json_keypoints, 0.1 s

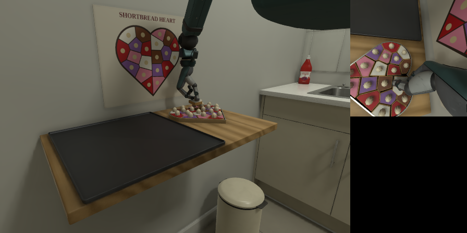R 554 -245 58, -47 -38 -80, 62 50 -60, 0, tips 47 38 121, 20 43 118, 5 40 64. Base. Camera 26 406 234, 68 -68 -30, -71 -71 -1
{"arm": {"points": [610.6, -199.9, 153.4, 548.3, -250.4, 63.6, 560.7, -240.3, 51.5], "thumb": [47.3, 38.0, 121.0], "index": [20.0, 43.2, 117.9], "middle": [5.1, 40.0, 64.3]}, "base": [0.0, 0.0, 0.000]}

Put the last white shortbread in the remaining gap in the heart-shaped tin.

{"arm": {"points": [609.1, -197.2, 150.3, 548.6, -249.9, 60.5, 560.7, -239.4, 48.4], "thumb": [44.6, 39.6, 121.3], "index": [20.0, 43.3, 118.3], "middle": [5.1, 40.1, 64.3]}, "base": [0.2, 0.0, 0.000]}
